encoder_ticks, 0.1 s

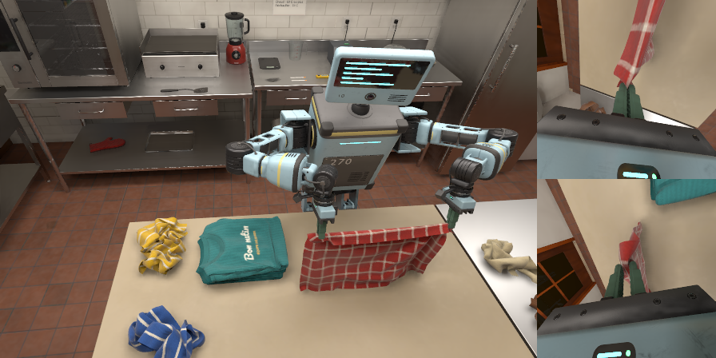R joints 122 50 -93 113 89 -88 -27, 477 -229 1136, 29 -1 -96, -96 0 -29, 12. L joints 124 51 -96 113 -89 86 -29, 477 238 1136, 28 0 -96, -96 1 -28, 2. Torso joints 490. Base. Camera 1151 -508 2004, -74 10 -67, 11 99 3
3431,2617,988,3335,3061,1049,1739,12,3456,2633,958,3332,1032,3026,1716,2,490,0,0,2048

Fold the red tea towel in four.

3411,2651,983,3409,3067,1051,1780,7,3456,2663,932,3405,1044,3021,1757,0,489,0,0,2048
